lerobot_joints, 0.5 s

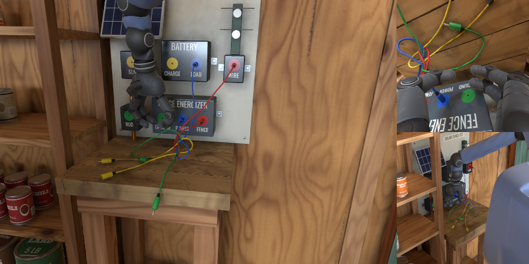R joints 102 12 -116 96 -64 -3 84, 807 65 859, 22 1 -98, 1 100 1, 28, tips 0 -26 159, 15 24 160, -15 24 161. Torso joints 675. Camera 159 -465 1093, 83 48 -29, 50 -86 2
{"j1.pos": 102.2, "j2.pos": 11.5, "j3.pos": -116.0, "j4.pos": 95.6, "j5.pos": -63.6, "j6.pos": -3.1, "j7.pos": 84.3, "grip.pos": 18, "thumb_x.pos": 0.0, "thumb_y.pos": -26.1, "thumb_z.pos": 159.1, "index_x.pos": 15.2, "index_y.pos": 24.4, "index_z.pos": 160.3, "middle_x.pos": -15.2, "middle_y.pos": 24.2, "middle_z.pos": 160.5, "t1.pos": 674.7}

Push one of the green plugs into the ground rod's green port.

{"j1.pos": 100.8, "j2.pos": 9.2, "j3.pos": -114.3, "j4.pos": 98.6, "j5.pos": -72.0, "j6.pos": -4.9, "j7.pos": 125.5, "grip.pos": 19, "thumb_x.pos": 0.0, "thumb_y.pos": -26.2, "thumb_z.pos": 159.1, "index_x.pos": 15.2, "index_y.pos": 25.0, "index_z.pos": 160.2, "middle_x.pos": -15.2, "middle_y.pos": 24.3, "middle_z.pos": 160.4, "t1.pos": 674.2}
